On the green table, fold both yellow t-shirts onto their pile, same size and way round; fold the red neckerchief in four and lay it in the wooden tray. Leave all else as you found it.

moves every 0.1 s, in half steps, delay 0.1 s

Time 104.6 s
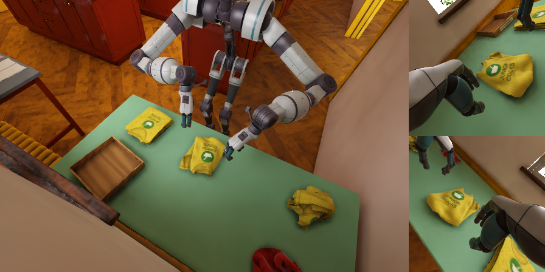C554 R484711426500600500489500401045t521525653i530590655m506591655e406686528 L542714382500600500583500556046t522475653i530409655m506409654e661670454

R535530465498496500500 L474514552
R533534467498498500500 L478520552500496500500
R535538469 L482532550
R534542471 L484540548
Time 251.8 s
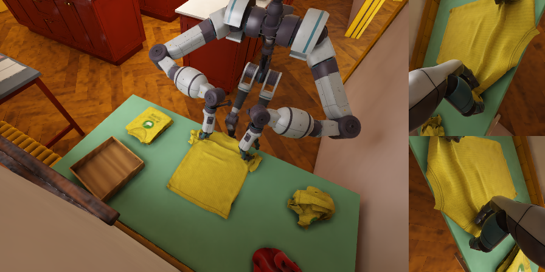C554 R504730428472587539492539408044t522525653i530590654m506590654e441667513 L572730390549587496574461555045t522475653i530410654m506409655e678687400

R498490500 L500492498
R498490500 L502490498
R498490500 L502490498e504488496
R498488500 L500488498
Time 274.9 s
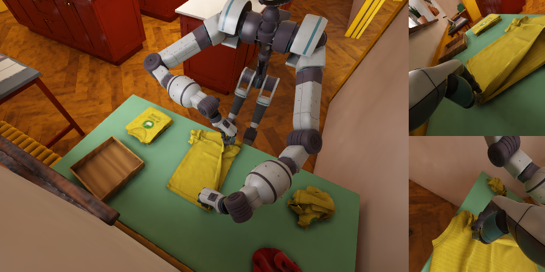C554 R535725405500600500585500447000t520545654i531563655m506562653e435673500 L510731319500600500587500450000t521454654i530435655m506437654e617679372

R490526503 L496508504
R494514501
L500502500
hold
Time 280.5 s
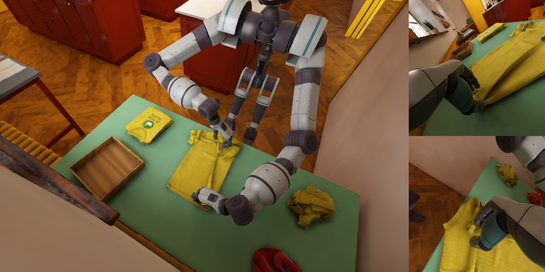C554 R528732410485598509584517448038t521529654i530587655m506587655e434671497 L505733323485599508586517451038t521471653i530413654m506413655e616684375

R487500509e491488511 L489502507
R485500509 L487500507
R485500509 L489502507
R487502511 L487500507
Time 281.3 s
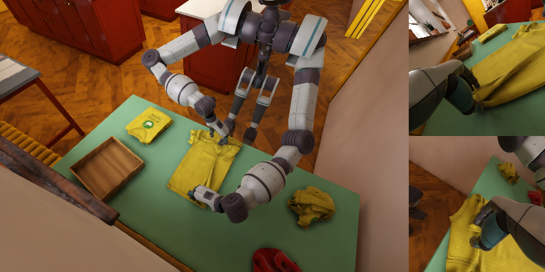C554 R523732414485598509584517448038t521529654i530587655m506587655e432668503 L500733326485599509586517452038t521471653i530413654m506413655e613685376

R487502509 L488500505e496498500
R487500509 L487500509e492502505
R485502509 L487502507
R485500509 L487500507
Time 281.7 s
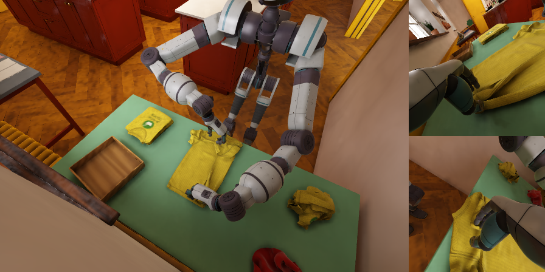C554 R520732416485598509584517448038t521529654i530587655m506587655e430667507 L498733327485599509586517452038t521471653i530413654m506413655e612684376

R487500509 L489500507
R487500509 L489500507
R489500509 L489500507
R489500507 L489500507
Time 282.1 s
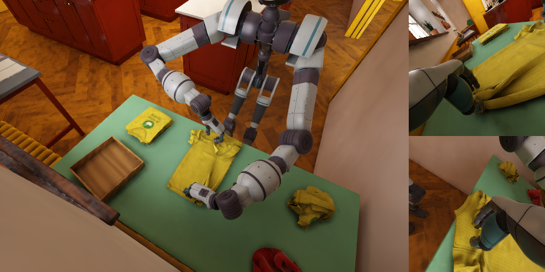C554 R517732418485598509584517448038t521529654i530587655m506587655e429666510 L496733328485599509586517451038t521471653i530413654m506413655e610684377

R489500507 L489500507
R489500507 L489500507
R489500507 L488500505
R491500507 L490500505
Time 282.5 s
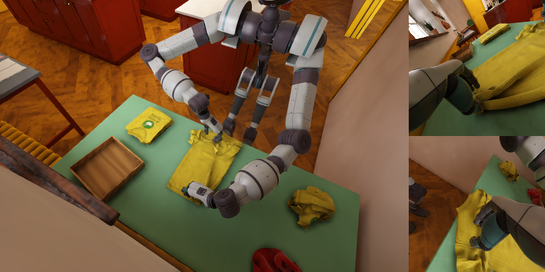C554 R515732419485598509584517448038t521529654i530587655m506587655e429665512 L493733330485599509586517451038t521471653i530413654m506413655e609685377

R490500505 L490500505
R490500505 L493500507498500498500
R490496505500500498500 L492498505
R491494507 L492494505
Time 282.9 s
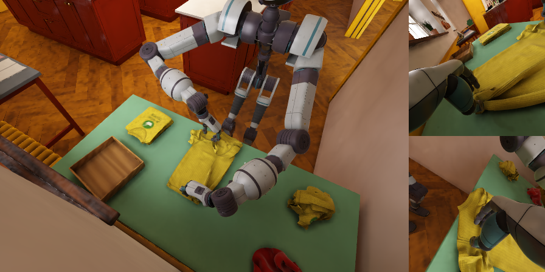C554 R513732420485598509584517448038t521529654i530587655m506587655e428664515 L492733331486599508586516451038t521471653i530413654m506413655e608684377

R490494505498500496500 L490494505500500498500
R490492505 L490492505
R492490505498500498500 L492492505498500498500
R492488505 L493490507498500498500
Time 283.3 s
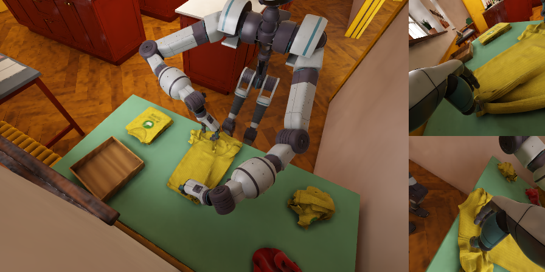C554 R511730421487599507584515448038t521529654i530587655m506587655e427663518 L490732332487599507586515451038t521471653i530413654m506413655e607684377

R492488505500500498500 L493488507
R492486505500500496500 L492486505500500498500
R492486505 L492486505498500496500
R492484505498500498500 L492486505
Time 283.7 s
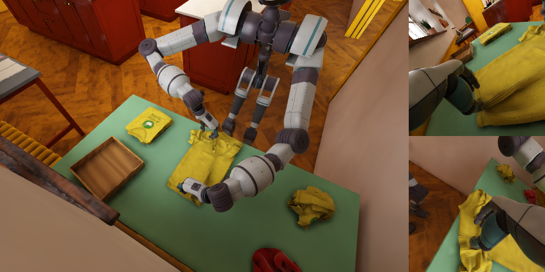C554 R510728422489599507584513448038t521529654i530587655m506587655e426661520 L489730333488599506586513451038t521471653i530413654m506413655e606683376

R492484505498500498500 L492484505
R492482503 L494484505500498498500
R494482503500500498500 L494482505
R494480503498500498500 L494484505498500496500
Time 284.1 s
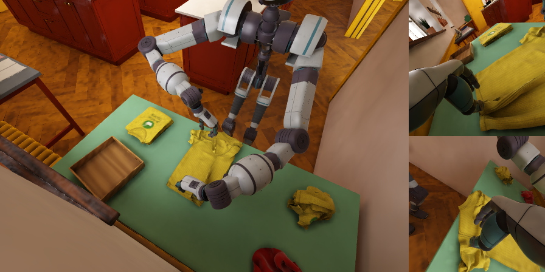C554 R509724423490599506585512448038t521529654i530587655m506587655e426660522 L487726334490599505587511452038t521471653i530413654m506413655e606681376

R494482505498500496500 L494484505
R494482503 L492482505
R496486502 L496486502500500498500
R498488500 L496490500
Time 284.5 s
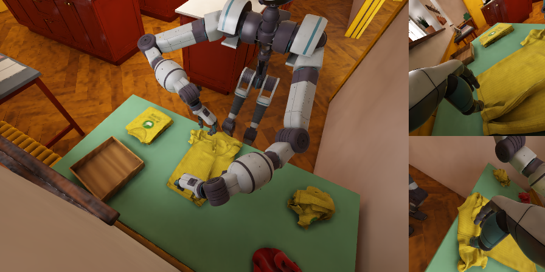C554 R508721423492600504585509448038t521529654i530587655m506587655e425658524 L486723334492600504587509451038t521471653i530413654m506413655e605680375

R498494500
L500498500
hold
hold
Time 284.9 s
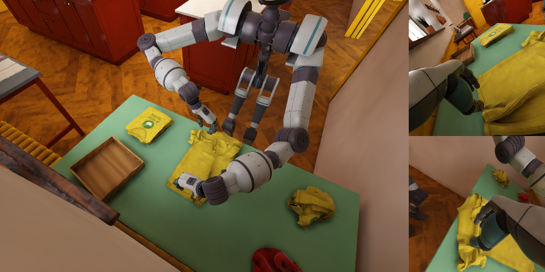C554 R507720423492600504585510448038t521529654i530587655m506587655e425658525 L486722334492600504587509451038t521471653i530413654m506413655e604680375

hold
R494500503500500498500t500501500i500499500m500499500 L490500505500500498500t500497500i500502500m500503500
R489500507498498496500 L479500510i500501500m500501499
R479500512498498496500e494484529 L463500517498500496500t500492498i500504499m500503499
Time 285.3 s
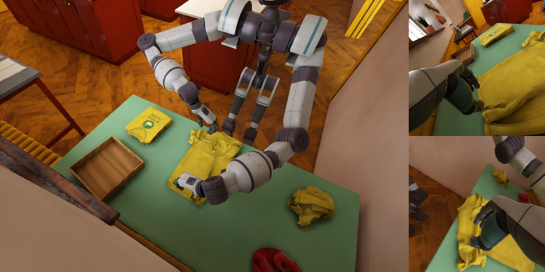C554 R507719424493600504585508448036t521529654i530586655m506586655e425657526 L484722335493600504587508451034t521469653i530414654m506414654e603679375

R473500514497498494500 L456502522496500496500t500499500i500501500m500502500
R469500515497498494500 L452502526495500494500t500497499i500501500m500501500e462484505
R469504515497498494500 L456504524497500494500t501494499i500503500m500502500
R471504513497498494500 L458500522498500496500t500502500i500500501m500500501
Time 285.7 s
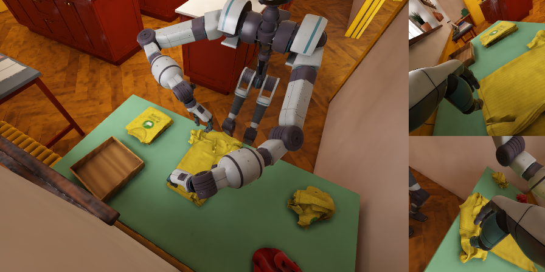C554 R501720427496600502586504449036t521530654i530586655m506586655e424654533 L476723340497600502587504451028t522465652i530416654m506416654e595676377

R473504512497498494500 L458502522498502496500m500500501
R473506512497498494500 L462506521498500496500m500499500
R471506513498498496500 L462506521498500496500t500502501
R471516511 L466516519498500496500
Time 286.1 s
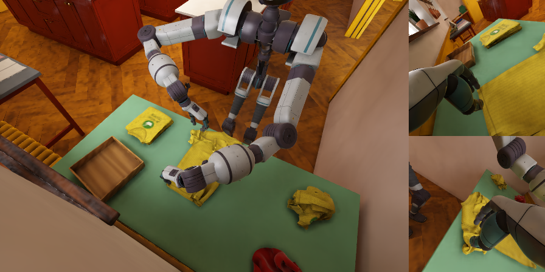C554 R496721429500600500587500451036t521530654i530586655m506586655e424653540 L468723344500600501587501451032t521468653i530416655m506416654e587675379

R475526508 L466522519
R480530506 L473524514
R484526503 L483522510
R492514501500500500500 L492512505
